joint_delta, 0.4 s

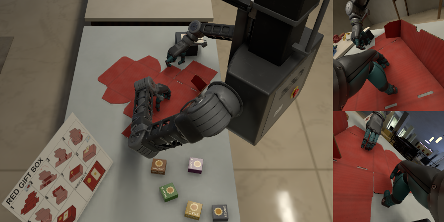R joints 38 34 -44 48 104 -60 -90, 587 -273 24, 6 18 -98, 33 92 20, 26, tips 16 19 107, 17 75 108, 6 44 74, -10 40 66. L joints 37 16 -65 73 67 -52 -40, 469 -46 19, -7 -1 -100, -17 98 0, 73, tips 15 -3 124, 21 -91 125, 4 -90 125, -12 -92 122. Torso joints 449. Base. Camera -321 872 1416, 41 -49 -77, -76 -65 1

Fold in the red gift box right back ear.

R508486503466503494479499t500500500i500500500m500500500r500501500 L499494500485504505489501t500500499i501501500m500500500r500500500
